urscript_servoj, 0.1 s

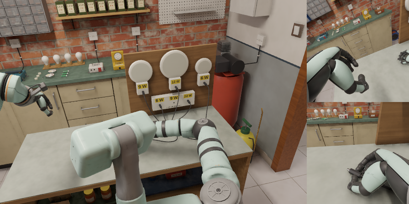R joints 104 41 -83 88 -157 59 -62, 694 33 -1, 29 66 -69, 91 -40 0, 5, tips 15 24 90, 15 47 91, 5 36 62. L joints 128 91 -66 104 -111 100 -144, 527 242 278, 8 -37 -93, -98 -20 0, 13, tips 14 -22 90, 14 -57 91, 5 -36 62. Torso joints 120. Base. Camera -199 -10 677, 86 -14 -50, -20 -98 -6
servoj([1.8096, 0.7205, -1.4515, 1.5411, -2.7445, 1.0317, -1.0839]) # right
rq_move(240) # right
set_thumb([0.015, 0.024, 0.090]) # right
set_index([0.015, 0.047, 0.091]) # right
set_middle([0.005, 0.036, 0.062]) # right
servoj([2.2407, 1.5858, -1.1463, 1.8228, -1.9425, 1.7526, -2.5101]) # left
rq_move(215) # left
set_thumb([0.014, -0.022, 0.090]) # left
set_index([0.014, -0.057, 0.091]) # left
set_middle([0.005, -0.036, 0.062]) # left
set_torso([0.120])
set_base([0.000, 0.000, 0.0000])

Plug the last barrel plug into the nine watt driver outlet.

servoj([1.8085, 0.7195, -1.4521, 1.5405, -2.7455, 1.0319, -1.0829]) # right
rq_move(255) # right
set_thumb([0.016, 0.036, 0.085]) # right
set_index([0.017, 0.037, 0.085]) # right
set_middle([0.005, 0.036, 0.060]) # right
servoj([2.2414, 1.5848, -1.1467, 1.8213, -1.9430, 1.7536, -2.5108]) # left
set_index([0.014, -0.058, 0.091]) # left
